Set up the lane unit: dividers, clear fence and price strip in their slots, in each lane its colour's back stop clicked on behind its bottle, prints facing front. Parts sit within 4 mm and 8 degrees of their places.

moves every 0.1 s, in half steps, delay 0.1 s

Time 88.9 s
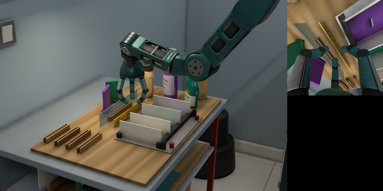C522 R491645597500600500503500400037t500472652i523513652m477513652e546593543

R501512499t500504500i496498500m503498500
R501524499
R501530499t500504500
R499530499t500504500i496498500m503498500
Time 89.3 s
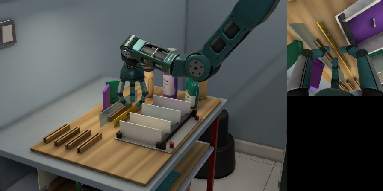C522 R491648597500600500503500400031t500476652i520512652m479512652e547593543

R499524499t500504500i496498500
R500514500t500504500m503498500
R500506500501500501500t500504500i496498500m503498500
Rt500504500i496498500
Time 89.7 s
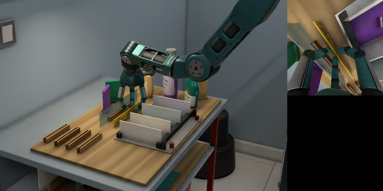C522 R491653597500600500503500400023t500480652i517510652m482510652e547593543

Rt500504500i496498500m503498500
Rt500504500i496498500m503498500
Rt500504500i496498500
Rt500504500i496498500m503498500
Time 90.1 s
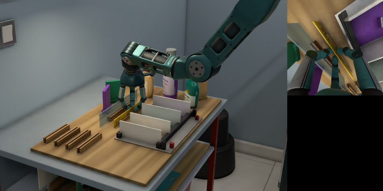C522 R491653597500600500503500400014t500485652i512507652m486508652e547593543

Rt500504500i496498500m503498500
Rt500504500i496498500m503498500
Rt500499500i500500499m503498501
Rt500499500m504498501
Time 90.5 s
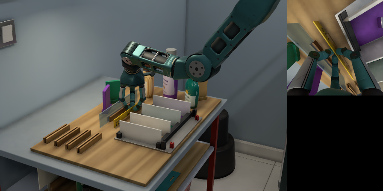C522 R491653597500600500503500400007t500489653i510506653m489507652e547593543

Ri500500499m504498500
Rm505497499
Rt500503499i497498499m504498498
Rt500508496i490494494m511494493
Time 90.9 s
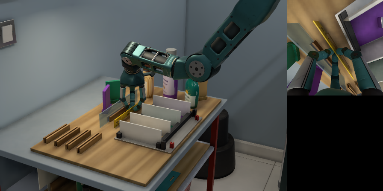C522 R491653597500600500503500400006t500488653i511506653m492505653e547593543

Rt500513493i483490489m517490488
Rt500513493i481489488m518490487
hold
hold
R500478500
